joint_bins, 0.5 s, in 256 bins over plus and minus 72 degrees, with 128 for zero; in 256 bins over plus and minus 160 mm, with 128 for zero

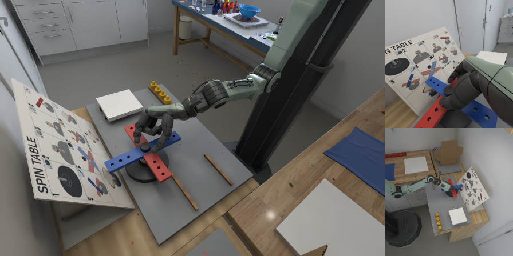R joints -6 15 92 -30 -55 96, 773 2 132, 70 28 -66, 37 -93 0, 31, tips 19 20 149, 19 88 150, 8 53 87, -13 49 77. Torso joints 779. Base. Camera 933 363 606, -49 -50 -71, -79 61 11

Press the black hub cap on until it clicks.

122 126 132 124 124 133 61 128 130 128 128 128 128 128 128 129 128 128 128 128 128 128 128
